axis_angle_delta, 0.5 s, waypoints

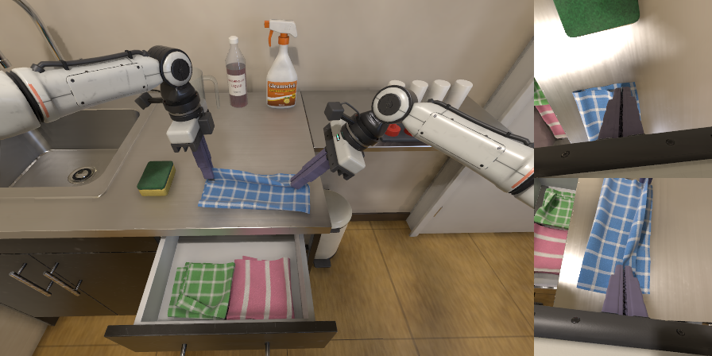R 554 -72 942, 7 57 -82, 100 -4 6, 2. L 587 145 940, -1 -10 -99, 100 -5 0, 2. Base. Head 0 46. Camera 151 0 1370, 70 0 -72, 0 -100 0

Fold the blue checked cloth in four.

right position: 0.1 0.0 -0.3; rotation: -0.93 -0.20 -0.32 0.1; gripper: 0.3
left position: 0.2 0.0 -0.4; rotation: 0.93 -0.11 -0.34 0.1; gripper: 0.0
base: 0.0 0.0 0.0
head: 0.0 -0.1
